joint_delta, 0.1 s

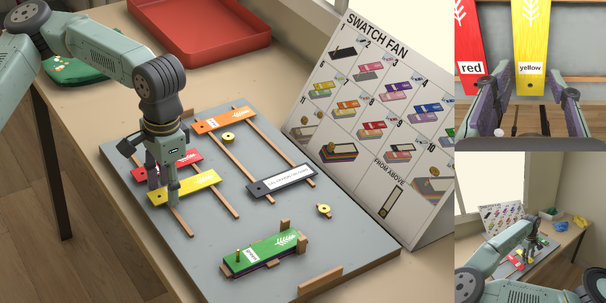R joints -36 101 75 126 72 96 102, 547 -180 48, 0 0 -100, -26 -97 0, 49. Torso joints 552. Base. Camera -49 -916 903, 56 54 -63, 70 -71 1

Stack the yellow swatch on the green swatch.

R500500500500500500500481 B500500500
